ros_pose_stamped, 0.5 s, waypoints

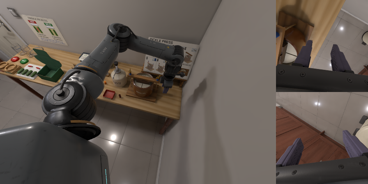R -33 -165 789, -63 10 -77, 76 -8 -64, 94. L 473 455 1089, 0 0 -100, -27 -96 0, 45. Base. Head 75 57. Camera 178 67 1743, 14 52 -84, 97 -25 0
right_pose: {position: {x: -0.0327, y: -0.1650, z: 0.7892}, orientation: {x: -0.703, y: -0.624, z: 0.218, w: 0.262}}
right_gripper: {position: 0.0940}
left_pose: {position: {x: 0.4727, y: 0.4553, z: 1.0887}, orientation: {x: -0.990, y: 0.139, z: -0.001, w: 0.002}}
left_gripper: {position: 0.0455}
base: {forward: 0.0000, left: 0.0000, turn_left: 0.000}
head: {pan: 1.315, tilt: 0.998}

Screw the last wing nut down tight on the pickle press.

right_pose: {position: {x: -0.0323, y: -0.1645, z: 0.7891}, orientation: {x: -0.703, y: -0.624, z: 0.217, w: 0.262}}
left_pose: {position: {x: 0.4693, y: 0.4096, z: 1.0868}, orientation: {x: -0.990, y: 0.139, z: -0.001, w: 0.000}}
base: {forward: 0.0000, left: -0.0002, turn_left: 0.000}
head: {pan: 1.313, tilt: 0.998}
